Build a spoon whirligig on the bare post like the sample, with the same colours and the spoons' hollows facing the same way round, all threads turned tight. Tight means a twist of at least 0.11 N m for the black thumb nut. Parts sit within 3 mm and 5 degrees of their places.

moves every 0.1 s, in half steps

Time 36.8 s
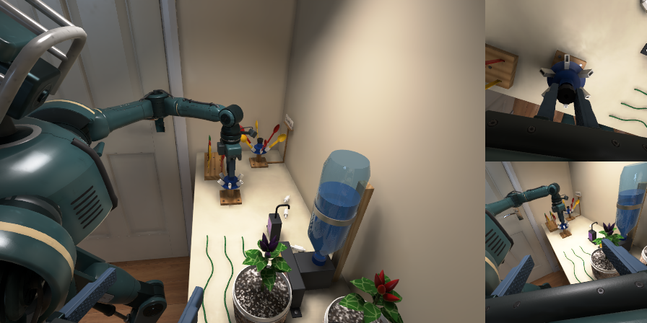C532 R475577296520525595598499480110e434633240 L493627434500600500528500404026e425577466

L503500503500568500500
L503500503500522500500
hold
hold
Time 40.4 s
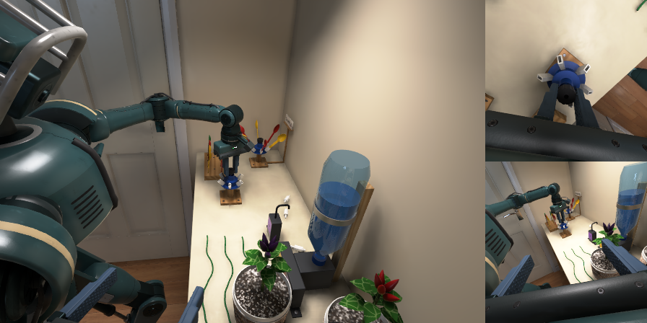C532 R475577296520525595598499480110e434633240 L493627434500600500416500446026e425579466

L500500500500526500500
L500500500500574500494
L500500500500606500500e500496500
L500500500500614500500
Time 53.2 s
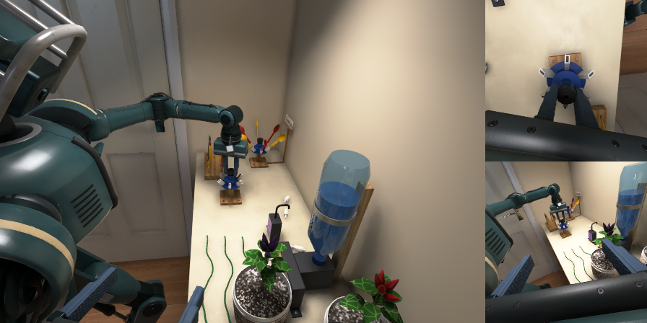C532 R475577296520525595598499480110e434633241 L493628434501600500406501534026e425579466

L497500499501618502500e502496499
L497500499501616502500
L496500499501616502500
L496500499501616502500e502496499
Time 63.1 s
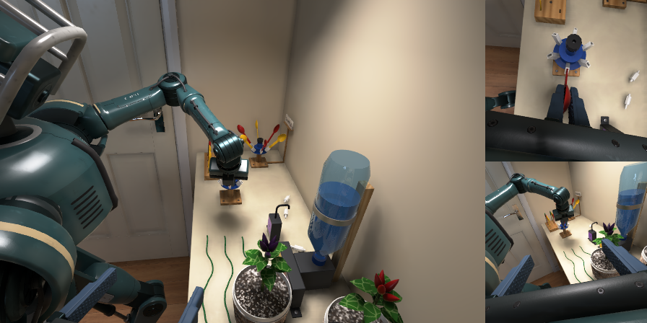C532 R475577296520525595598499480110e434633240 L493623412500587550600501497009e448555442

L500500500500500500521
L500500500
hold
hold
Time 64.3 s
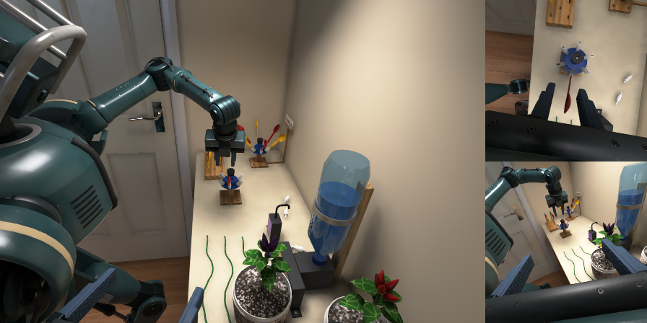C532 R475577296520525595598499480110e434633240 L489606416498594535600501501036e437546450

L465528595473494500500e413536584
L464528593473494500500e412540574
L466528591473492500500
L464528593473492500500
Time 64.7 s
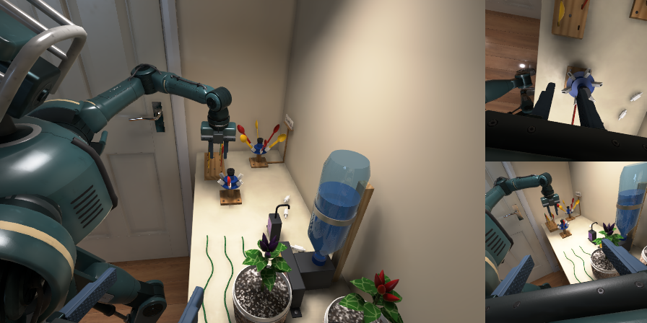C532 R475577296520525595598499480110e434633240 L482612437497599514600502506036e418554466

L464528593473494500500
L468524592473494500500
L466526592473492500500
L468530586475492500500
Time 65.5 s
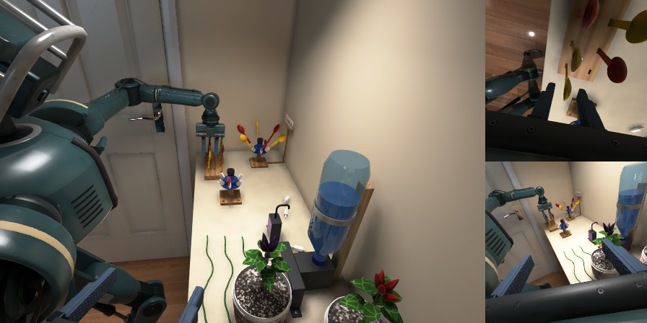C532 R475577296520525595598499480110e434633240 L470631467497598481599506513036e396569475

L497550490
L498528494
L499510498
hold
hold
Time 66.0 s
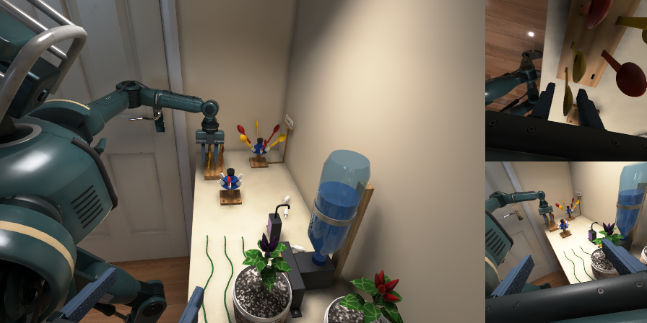C532 R475577296520525595598499480110e434633240 L470636467497598481599505513036e396571475

L501500497500500500472
hold
hold
hold
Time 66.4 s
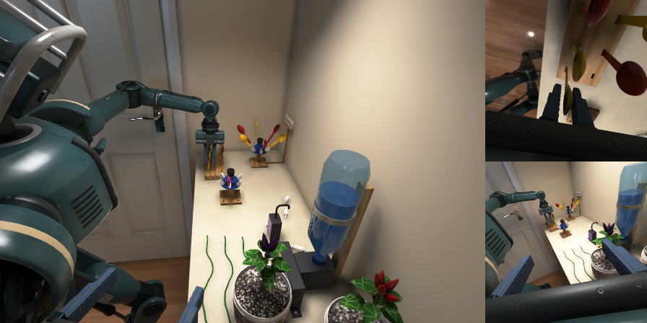C532 R475577296520525595598499480110e434633240 L470636466497598481599505513013e397571475

hold
hold
L501494502
L503472501499500498497e496486499
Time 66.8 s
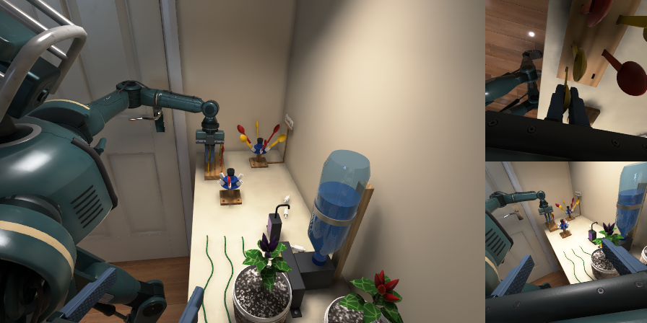C532 R475577296520525595598499480110e434633240 L470636466497598481599506513009e397571475

L504450499501502497500
L501442485507512496504
L498448467512524492500
L496462449519536488500
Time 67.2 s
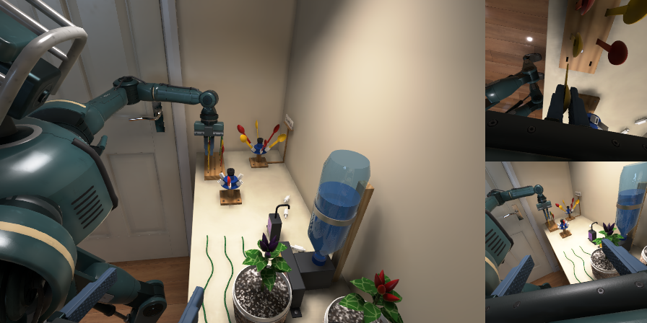C532 R475577296520525595598499480110e434633240 L470624463499599486600502504009e395567475

L497478436525546486500
L497484430529552485500
L497486430528552483500
L499484429526550483500e508484498
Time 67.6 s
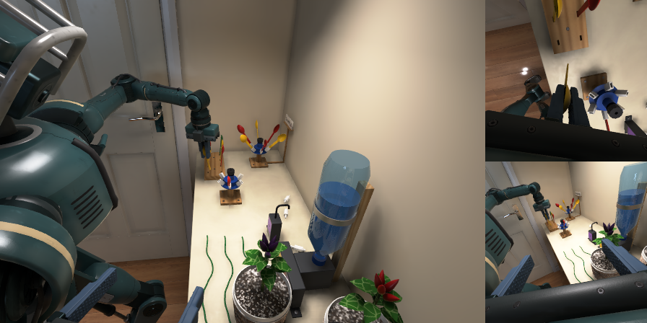C532 R475577296520525595598499480110e434633240 L469620448510599505594493466009e394566475

L498484427527550485500e518482496
L498484427527552485500e523482495
L498484427526552483500e525482494
L500484427526550483500
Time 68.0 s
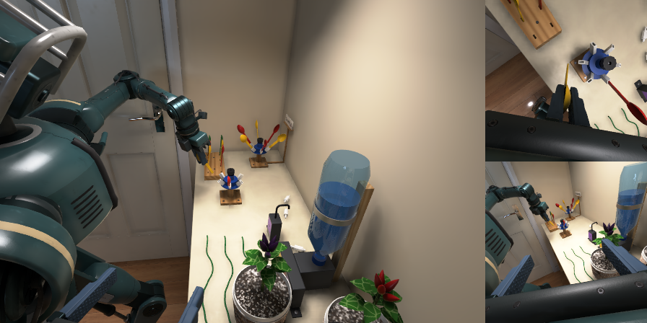C532 R475577296520525595598499480110e434633240 L468617434524595518576493435009e399561474

L501486430525548486500
L509498449519538488500
L514510470514526491500
L510510486507514496500
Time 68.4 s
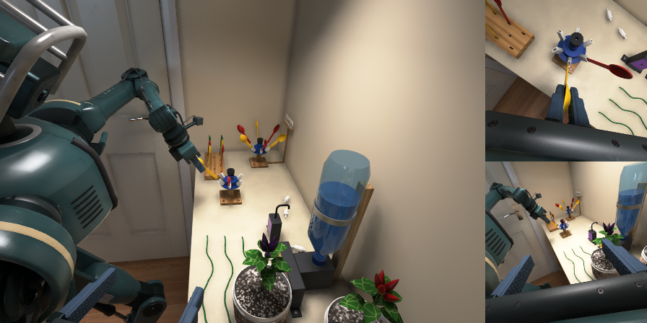C532 R475577296520525595598499480110e434633240 L470615420542588523549500413009e408559471

hold
hold
hold
hold
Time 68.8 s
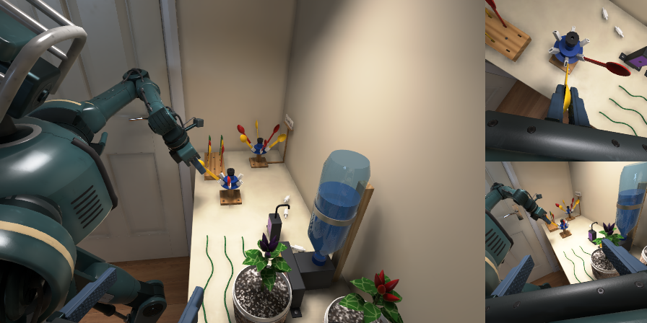C532 R475577296520525595598499480110e434633240 L470616420543587523547500412009e408559471

L501504504499498504500
L504508507500498506500
L507512508500500506500
L509514508
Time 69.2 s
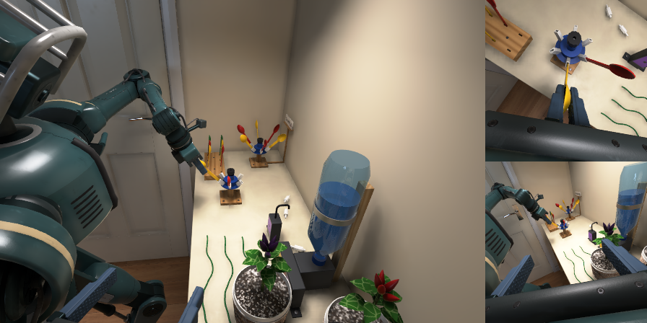C532 R475577296520525595598499480110e434633240 L471617421540589523548502412009e409560471

L513516507
L514520506
L515520508
L513518508
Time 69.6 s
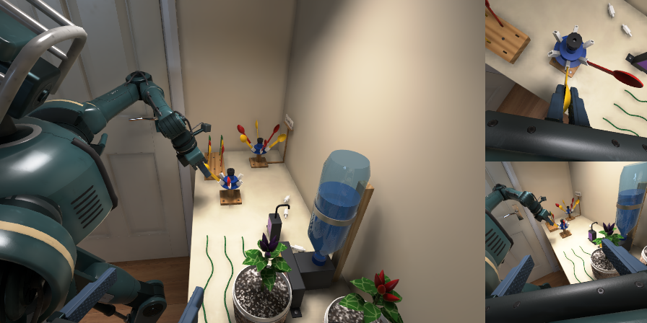C532 R475577296520525595598499480110e434633240 L474622423539589523548502412009e410562471

L508512506
hold
hold
L508502493500484500500
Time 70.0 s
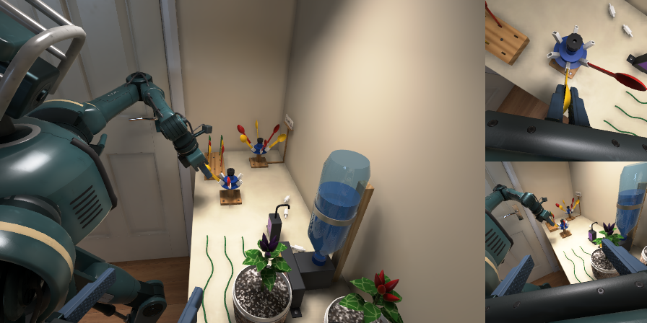C532 R475577296520525595598499480110e434633240 L475622423539589523548502412009e410562471

L514502483500468500500
L524502476500456500500e576482463
L531502473499446498500
L542502472499432498500
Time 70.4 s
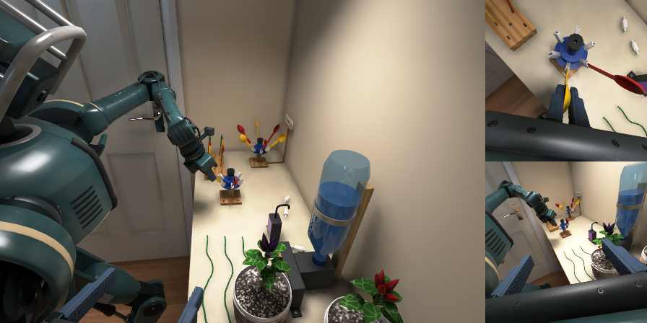C532 R475577296520525595598499480110e434633240 L479622418530589534573502432009e426559463

L550502474499424498500
L557502480502418499500
L557502488502420499500
L551504496501428497500e552496439
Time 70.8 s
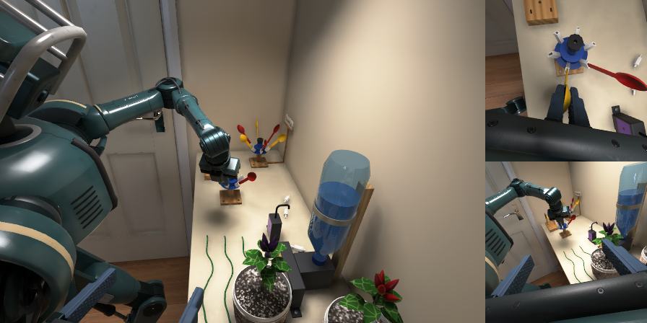C532 R475577296520525595598499480110e434633240 L490622413505589545599503484009e444561449

L545502503501438497500e536484449
L535502506501450497500e526494462
L525502507501464497500e517504476
L514502506499480498500
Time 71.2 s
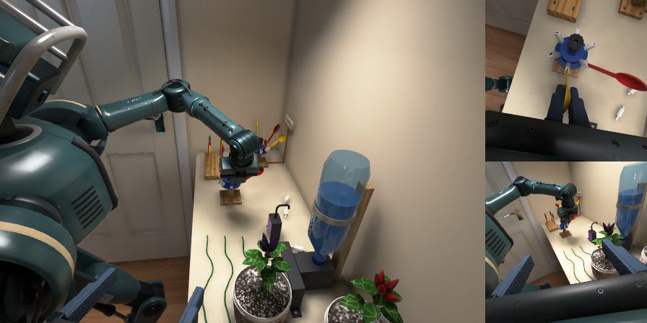C532 R475577296520525595598499480110e434633240 L498622413488589544598502522009e450560440

L506502505500494500521
hold
L499502503
hold
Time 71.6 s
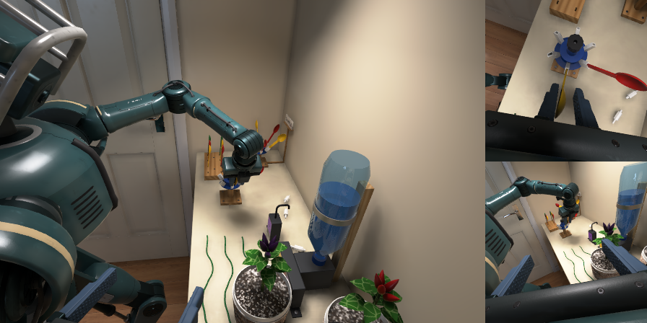C532 R475577296520525595598499480110e434633240 L499623414487589544597502525029e451560439

hold
hold
hold
hold
L504472486e501468485
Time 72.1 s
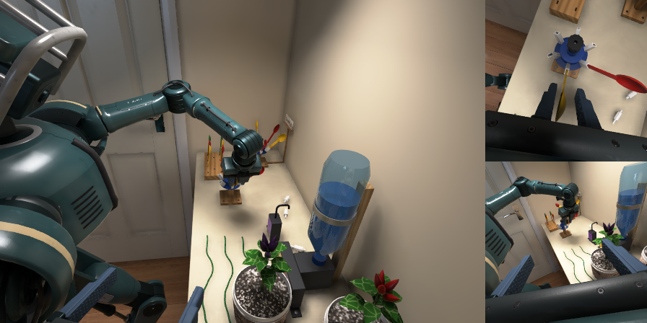C532 R475577296520525595598499480110e434633240 L498622413487589544597502525030e451560439

L507448481497500499506e500454481
L499450511491500497500e480466517
L489470552482502497500
L482490581476502497500
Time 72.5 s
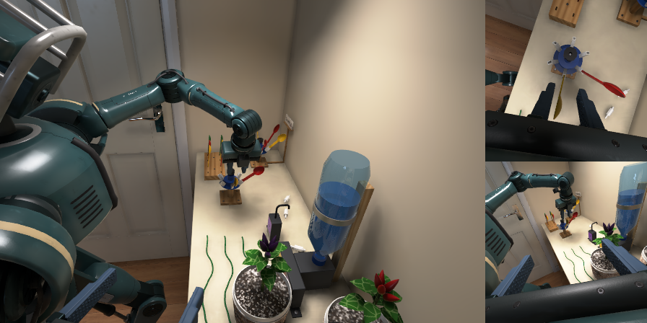C532 R475577296520525595598499480110e434633240 L498613419489593536597502524036e446553443

L478506595474504498500
L476514598476504497500
L475516598476504497500e424518566
L475514598476504497500
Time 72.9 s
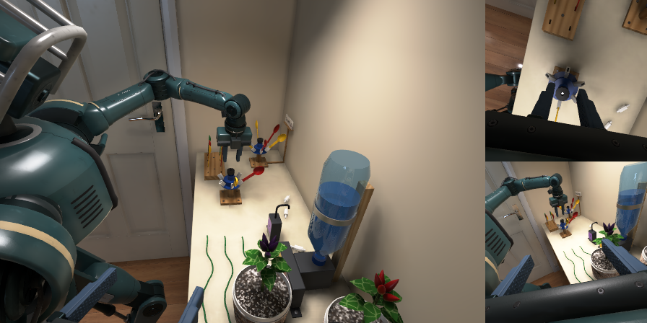C532 R475577296520525595598499480110e434633240 L492616441492598517598504520036e430557460

L476512598475502495500
L477514600475502495500
L477512600476504497500
L476512598476504497500e454518521
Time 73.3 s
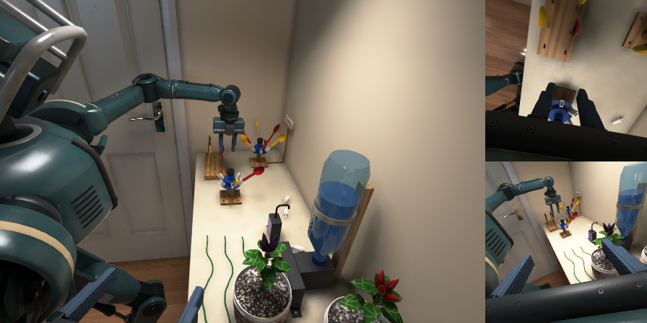C532 R475577296520525595598499480110e434633240 L487618463495600498598505517036e416563469

L476512598476504497500e469514514
L477516593478504497500
L480524582480502496500
L486544548487502498500
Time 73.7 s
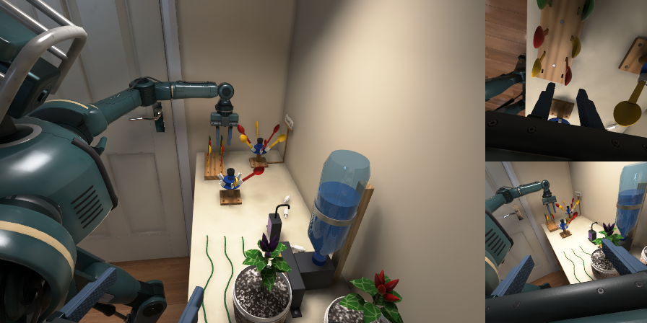C532 R475577296520525595598499480110e434633240 L483623482498598482599505514036e411567472

L492562513
L498562494500500500500
L499550490
L500528494
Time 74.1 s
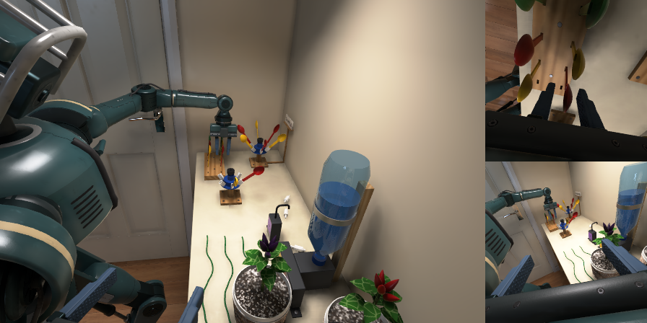C532 R475577296520525595598499480110e434633240 L482635481497598481599505514036e411573472

L499508498
hold
hold
L500500500500500500472
hold
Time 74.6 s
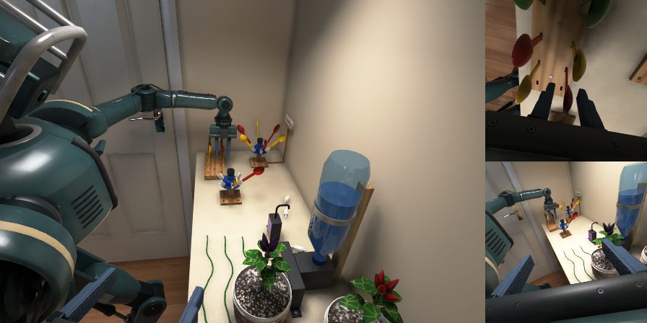C532 R475577296520525595598499480110e434633240 L482636481497598481599505514036e411573472

hold
hold
hold
hold
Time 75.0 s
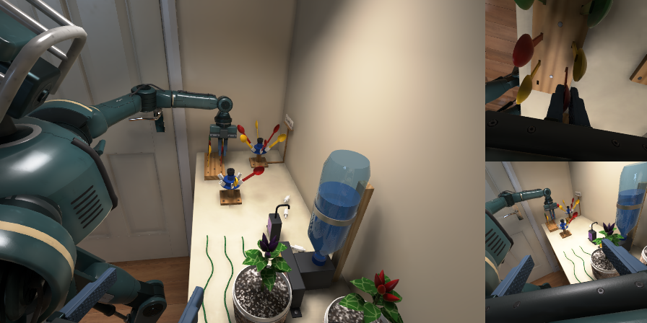C532 R475577296520525595598499480110e434633240 L482636481497598481599505514009e411573472

L502496499
L502476499499500498497
L504452499499502498500e497474499
L500440487503506497500
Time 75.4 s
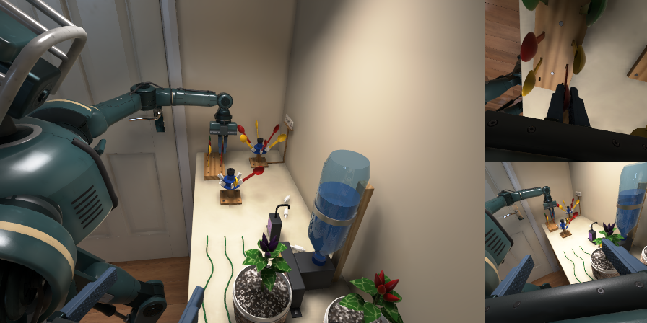C532 R475577296520525595598499480110e434633240 L482630481497598480599505513009e411571472

L497440470509512495500
L489454445517524493500
L485468421522532491500
L484472411524536490500
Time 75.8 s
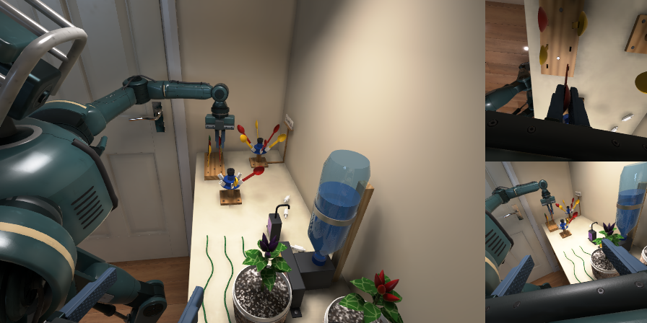C532 R475577296520525595598499480110e435633240 L480621472500600490600500500009e404566473

L484472411525538488500
L484472411525538488500
L486472408524538490500e501478497
L486472410524538490500e513474494
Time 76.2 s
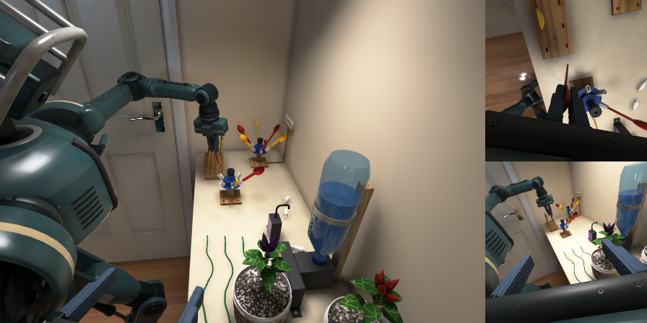C532 R475577296520525595598499480110e434633240 L477614450510599511595494468009e402563473

L486474408524538490500
L486480408524538488500
L487492406525538488500
L487508406526538490500
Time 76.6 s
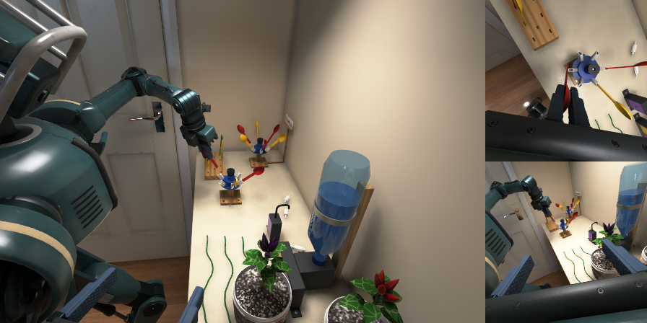C532 R475577296520525595598499480110e434633240 L474609432523595524583494444009e409558471

L490520415524536490500e564480471
L498532440517528493500
L506534467511518494500
L507522487
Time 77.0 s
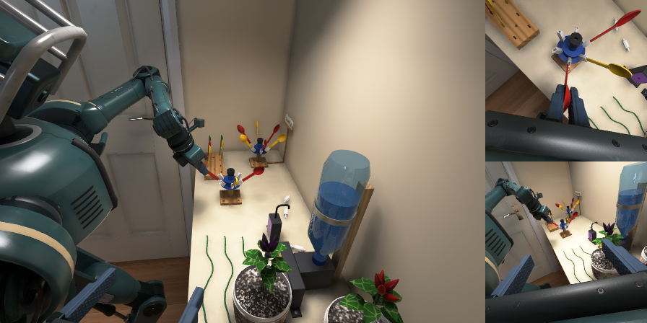C532 R475577296520525595598499480110e434633240 L473615415536587532566500425009e421556465

hold
hold
hold
hold
L500500500
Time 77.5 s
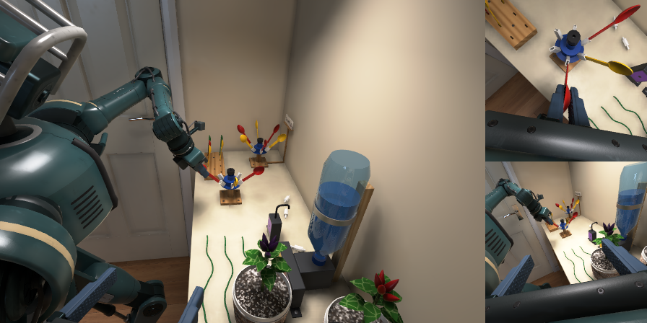C532 R475577296520525595598499480110e434633240 L473616415537587532566500425009e422556465

L503502501501500502500
L508502504504500507500
L510506505506500506500
L510510505503500503500
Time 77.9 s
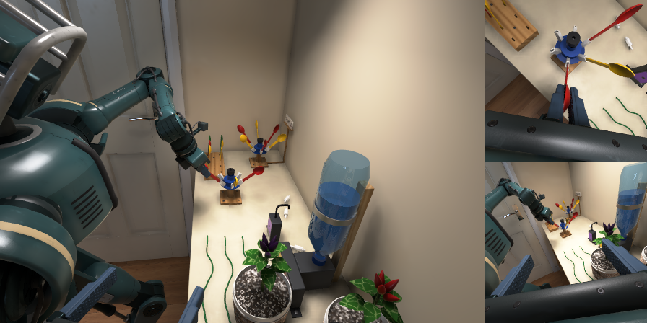C532 R475577296520525595598499480110e434633240 L474617416534588534566504425009e423556464

L509514508
L512518511
L512520513
L512520511
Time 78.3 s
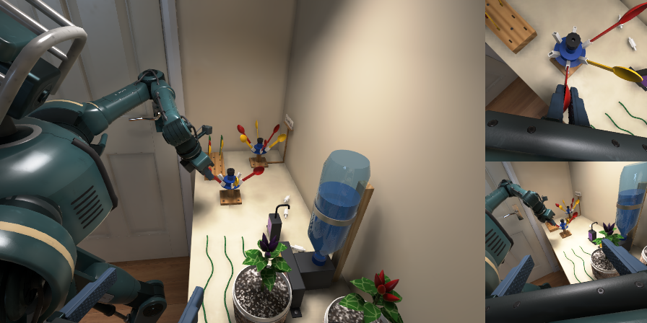C532 R475577296520525595598499480110e434633240 L477621418533588534566505425009e424558465

L509514508
hold
L503502501
hold
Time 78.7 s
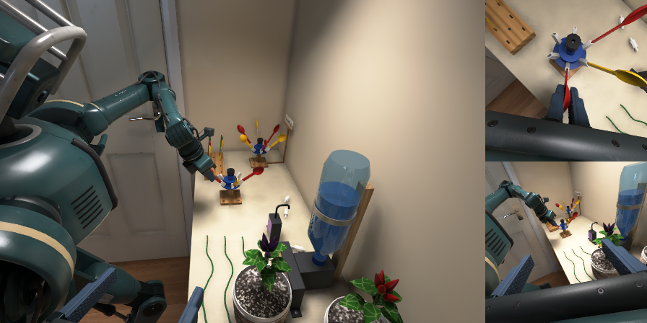C532 R475577296520525595598499480110e434633240 L478622419533588534565504425009e424559465

hold
L509502495500486500500
L519502486500468500500
L529502480500452500500
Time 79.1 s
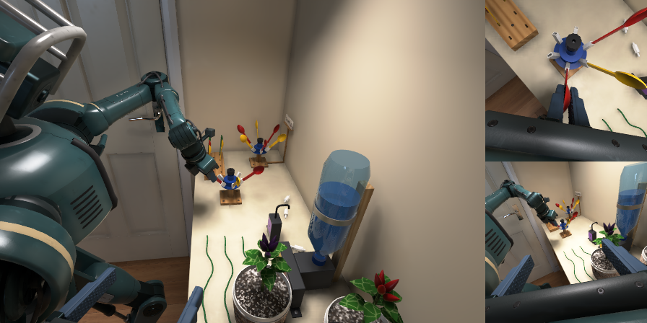C532 R475577296520525595598499480110e434633240 L480622417529588538574505433009e429559462

L540502479500440500500
L549502482502430499500e574502435
L554502485501424497500e567500433
L554502491501426497500e555492434
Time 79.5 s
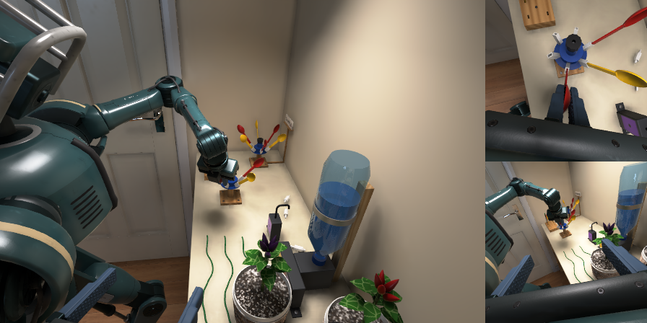C532 R475577296520525595598499480110e434633240 L489622413506588547597505478009e444560448

L548502499499436498500e541494445
L539500504499448498500e529500459
L527502504500462500500e519496469
L514502504502482499500
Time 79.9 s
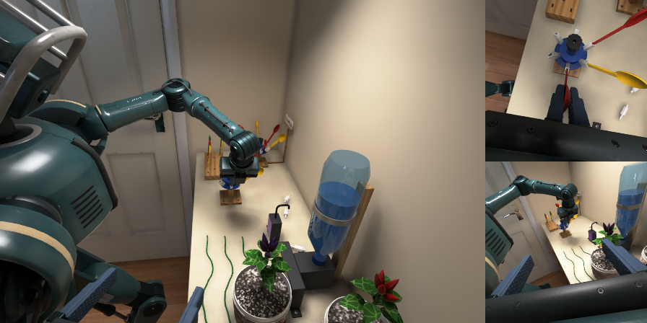C532 R475577296520525595598499480110e434633240 L498622413487588546598505518009e451558438

L505500503501496497521
hold
hold
L499500498500500500500
